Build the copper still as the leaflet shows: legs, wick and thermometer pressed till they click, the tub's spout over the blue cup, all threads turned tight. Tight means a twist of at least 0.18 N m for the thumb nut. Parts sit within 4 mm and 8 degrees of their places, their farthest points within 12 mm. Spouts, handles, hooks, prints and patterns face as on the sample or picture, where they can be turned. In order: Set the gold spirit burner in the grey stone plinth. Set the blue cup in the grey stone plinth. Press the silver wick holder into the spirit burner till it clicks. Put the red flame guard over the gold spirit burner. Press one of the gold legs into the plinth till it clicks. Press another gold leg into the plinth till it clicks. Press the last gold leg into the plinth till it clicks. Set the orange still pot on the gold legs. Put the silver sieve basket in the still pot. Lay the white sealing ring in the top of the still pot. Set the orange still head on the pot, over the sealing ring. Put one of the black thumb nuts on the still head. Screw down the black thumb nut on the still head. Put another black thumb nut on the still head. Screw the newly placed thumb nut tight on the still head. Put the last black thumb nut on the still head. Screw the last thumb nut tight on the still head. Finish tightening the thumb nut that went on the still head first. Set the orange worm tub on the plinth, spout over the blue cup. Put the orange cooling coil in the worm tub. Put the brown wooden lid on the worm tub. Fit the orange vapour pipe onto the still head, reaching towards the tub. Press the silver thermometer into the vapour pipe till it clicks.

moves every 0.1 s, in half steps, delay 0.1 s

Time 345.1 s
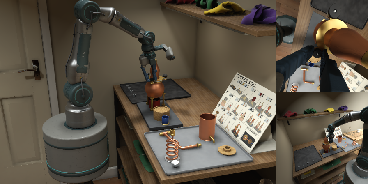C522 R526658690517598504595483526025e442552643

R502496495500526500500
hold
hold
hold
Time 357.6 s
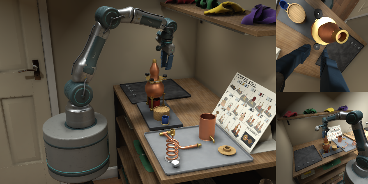C522 R541641709492598515453483587050e464560654

R510468410495520502540
R515490392494526501500
R516508385494530501500
R516516385492530501500
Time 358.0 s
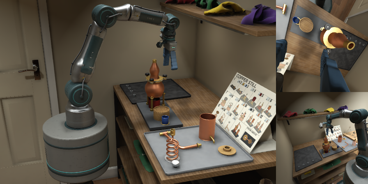C522 R545638688493599513469485594090e461558646

R519522388492530501500
R527524389491530500500
R537526393491530500500
R546528398493530499500
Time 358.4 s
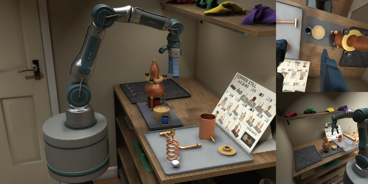C522 R549642668495599510488489599090e462557641

R557528404493530499500
R566526409492530497500
R574526416492530497500
R582526423492530497500
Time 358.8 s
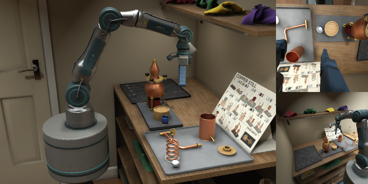C522 R564649647497600506512494599090e473562636

R587528430493532499500
R589530435493532499500
R586538439494530496500
R584546442494526496500
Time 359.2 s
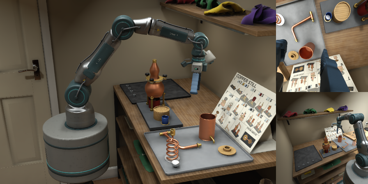C522 R582656633498600502534498594090e489573632

R573560452496522495500
R560572462496516495500
R536572477497510497500
R516564491
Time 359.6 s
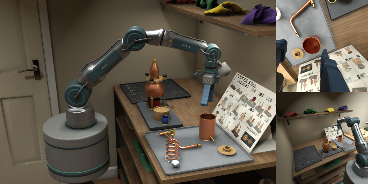C522 R594668625500600500545500589090e500582629

R504546500
R499528503
hold
hold
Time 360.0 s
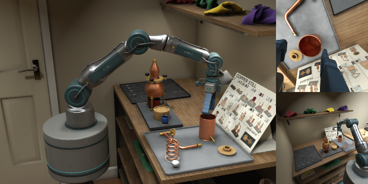C522 R595677624500600500546500589090e503587629

hold
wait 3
R497498503
hold
R497498503
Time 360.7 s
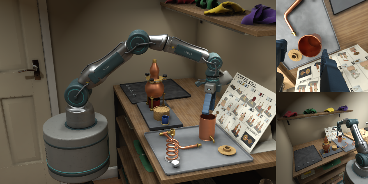C522 R596677624500600500546500589090e503587629

hold
hold
R496496502
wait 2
R498504501500504500500
R497514499502508499500
R499526498502510499500
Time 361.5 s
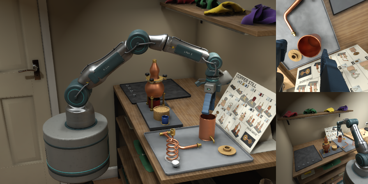C522 R596678624500600500547500588090e504587629

R499534498499508498500
R498536501
R496532502500502500500
R496524502
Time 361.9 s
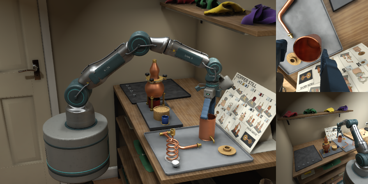C522 R596685624501600500551500586090e505589628

R497518499
hold
hold
hold
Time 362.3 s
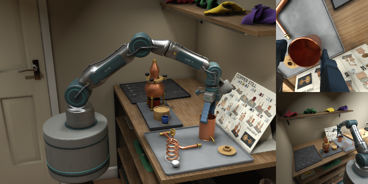C522 R596689624500600500552500586090e506590628

R497496503499500498482
hold
hold
hold
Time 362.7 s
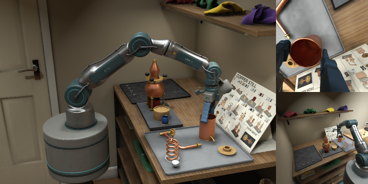C522 R595689624501600500552500586083e506589628

R498498501
hold
hold
R498490501
R496480502
